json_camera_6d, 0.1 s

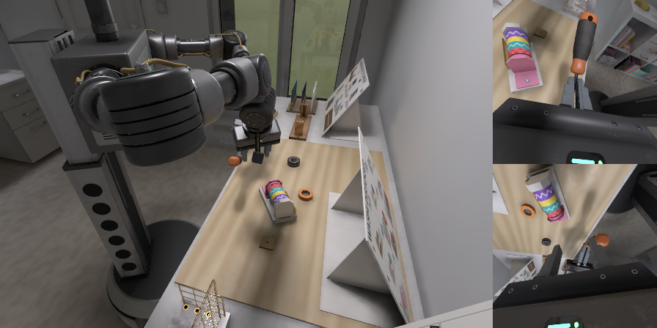R 26 -27 745, 1 46 89, -97 21 -10, 52. L -16 -29 903, -25 93 -27, -96 -22 15, 5. Base. Camera 641, -2 -81 -59
{"right": {"position": [0.026, -0.027, 0.745], "rotation": [0.230, 0.861, -0.453, -0.973, 0.206, -0.101], "gripper": 0.052}, "left": {"position": [-0.016, -0.029, 0.903], "rotation": [-0.082, -0.294, -0.952, -0.964, -0.219, 0.151], "gripper": 0.005}, "base": [0.000, 0.000, 0.000]}

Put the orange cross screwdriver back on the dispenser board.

{"right": {"position": [0.027, -0.007, 0.745], "rotation": [0.021, 0.875, -0.483, -1.000, 0.025, 0.001], "gripper": 0.052}, "left": {"position": [-0.023, 0.028, 0.915], "rotation": [-0.201, -0.040, -0.979, -0.964, -0.171, 0.205], "gripper": 0.000}, "base": [0.000, 0.000, 0.000]}
